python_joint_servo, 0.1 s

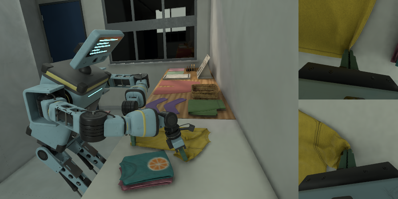R joints 117 31 -97 73 -103 64 -152, 691 -209 17, 35 4 -94, 29 -96 6, 2. L joints 121 -4 -102 90 -90 76 -86, 414 -109 15, 0 -4 -100, 0 -100 4, 3. Torso joints 356. Base. Camera 724 -956 556, -22 92 -31, 97 21 -7
right.servo_j([2.040, 0.543, -1.691, 1.269, -1.804, 1.116, -2.646])
right.gripper.move(0.002)
left.servo_j([2.118, -0.066, -1.773, 1.573, -1.567, 1.331, -1.507])
left.gripper.move(0.003)
torso.move(0.356)
base.move(0.000, 0.000, 0.000)

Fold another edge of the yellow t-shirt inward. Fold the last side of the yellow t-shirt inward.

right.servo_j([2.040, 0.542, -1.691, 1.268, -1.804, 1.117, -2.646])
right.gripper.move(0.000)
left.servo_j([2.118, -0.063, -1.774, 1.577, -1.567, 1.331, -1.507])
left.gripper.move(0.000)
